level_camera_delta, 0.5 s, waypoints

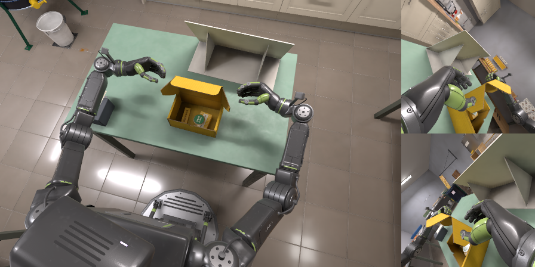R 122 725 407, -99 12 -8, -7 7 99, 28, tips 15 25 124, 21 68 125, 4 68 125, -13 69 121, -28 71 110. L -195 727 503, 78 12 -61, -61 -7 -79, 28, tips 15 -25 125, 21 -68 126, 4 -68 125, -13 -69 121, -27 -71 109. Base. Camera 909, -4 94 34, 100 4 0

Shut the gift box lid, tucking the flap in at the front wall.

R456502510503500499501t500500500i500500500m500500500r500500500l500500500 L541501483502500499499t500500500m500500500l500500500 B500500500
